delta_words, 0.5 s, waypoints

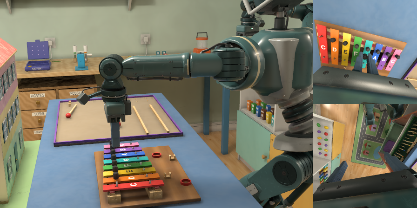R 408 277 1893, 0 100 0, -74 0 -67, 110. L -119 400 1081, 0 100 1, -19 -1 98, 13. Base. Camera 505, 0 26 96, 100 2 0

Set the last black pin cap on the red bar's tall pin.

R right 0 L right 10 down 3 near 125 tipaway 0 close 13 B500500500
